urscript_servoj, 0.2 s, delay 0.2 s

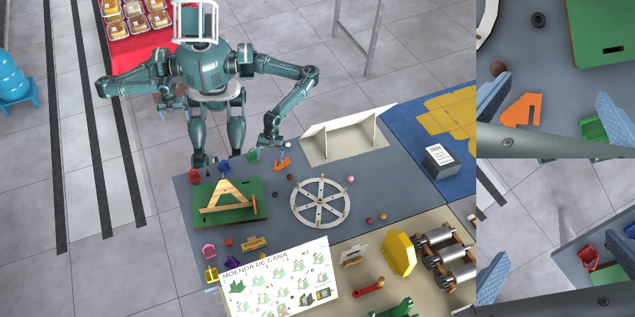R joints 108 42 -85 125 -69 96 -96, 328 -127 259, 0 0 -100, 0 100 0, 110. L joints 92 69 -97 109 -100 68 29, 490 316 133, 33 -8 -94, -23 -97 0, 97. Torso joints 335. Base. Camera 1626 344 1631, -60 -9 -79, -4 100 -9
servoj([1.8864, 0.7331, -1.4809, 2.1753, -1.2033, 1.6794, -1.6683]) # right
rq_move(0) # right
servoj([1.6125, 1.2005, -1.6872, 1.9037, -1.7456, 1.1857, 0.5072]) # left
rq_move(30) # left
set_torso([0.335])
set_base([0.000, 0.000, 0.0000])

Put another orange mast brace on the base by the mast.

servoj([1.8817, 0.7373, -1.4836, 2.1697, -1.2080, 1.6790, -1.6785]) # right
servoj([1.6106, 1.1905, -1.6880, 1.8946, -1.7453, 1.1866, 0.5074]) # left
set_base([-0.058, 0.018, 0.1025])
